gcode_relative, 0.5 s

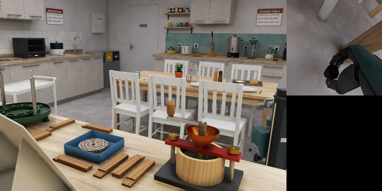R 476 -147 69, -1 1 -100, 96 -28 -1, 30, tips 15 25 124, 24 70 125, 6 70 125, -9 41 57, -21 40 52. Base. Camera -1865 1095 1357, 97 -3 -24, -2 -100 1

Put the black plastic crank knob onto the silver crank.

G91 G1 X-12.8 Y-4.4 Z101.6 A0.2 B-0.2 C3.3 S15.4
M100 (ring) -0.7 2.1 -1.7
M100 (little) -0.3 0.9 -1.0
